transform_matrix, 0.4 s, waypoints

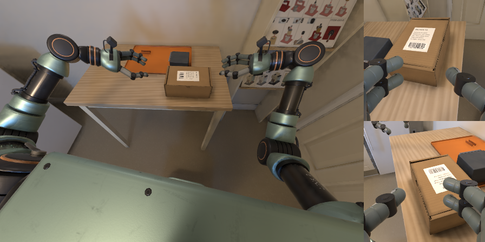R 583 -62 198, 11 93 -36, 99 -12 2, 45, tips 0 -31 145, 12 30 147, -12 31 147. L 530 266 189, 47 -75 -46, -88 -41 -22, 51, tips 0 35 145, 12 -33 147, -12 -33 147. Base. Head 12 58. Camera 121 15 498, 52 11 -85, 21 -98 0
right matrix: 0.027 0.993 0.113 0.583 0.359 -0.115 0.926 -0.062 0.933 0.015 -0.359 0.198; gripper: 0.045; thumb: 0.000 -0.031 0.145; index: 0.012 0.030 0.147; middle: -0.012 0.031 0.147
left matrix: 0.022 -0.884 0.467 0.530 -0.510 -0.412 -0.755 0.266 0.860 -0.222 -0.460 0.189; gripper: 0.051; thumb: 0.000 0.035 0.145; index: 0.012 -0.033 0.147; middle: -0.012 -0.033 0.147
base: 0.000 0.000 0.000
head: 0.210 1.012

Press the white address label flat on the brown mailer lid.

right matrix: 0.027 0.993 0.113 0.583 0.358 -0.115 0.926 -0.062 0.933 0.015 -0.359 0.198
left matrix: 0.022 -0.884 0.467 0.528 -0.511 -0.411 -0.755 0.266 0.859 -0.222 -0.461 0.190
